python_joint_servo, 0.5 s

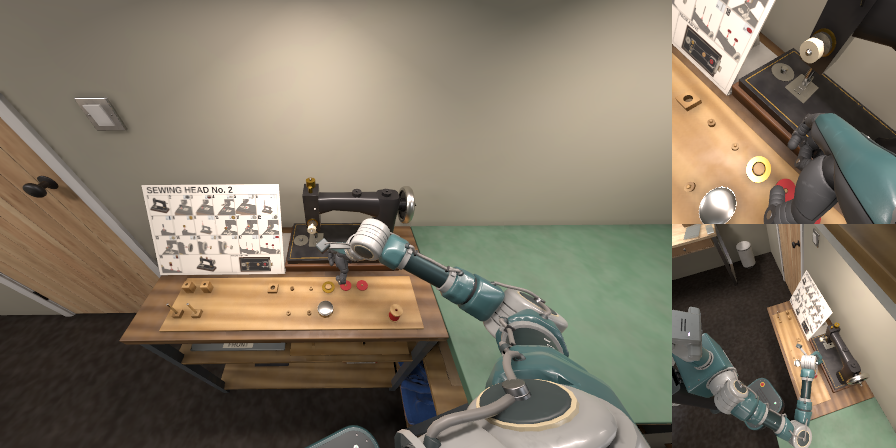R joints 25 50 -34 116 45 -75 51, 487 -162 85, -16 25 -96, 98 -4 -18, 31, tips 16 15 107, 16 79 108, 6 44 74, -10 40 66, -21 39 60. Torso joints 728. Base. Head -21 44. Camera 130 -33 653, 68 -25 -69, -35 -94 0
arm.servo_j([0.432, 0.874, -0.595, 2.028, 0.786, -1.310, 0.888])
arm.gripper.move(0.031)
arm.move_thumb(0.016, 0.015, 0.107)
arm.move_index(0.016, 0.079, 0.108)
arm.move_middle(0.006, 0.044, 0.074)
arm.move_ring(-0.010, 0.040, 0.066)
arm.move_little(-0.021, 0.039, 0.060)
torso.move(0.728)
base.move(0.000, 0.000, 0.000)
head.move(-0.360, 0.762)

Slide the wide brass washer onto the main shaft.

arm.servo_j([0.407, 0.823, -0.750, 2.053, 0.479, -1.225, 0.759])
arm.move_middle(0.006, 0.044, 0.073)
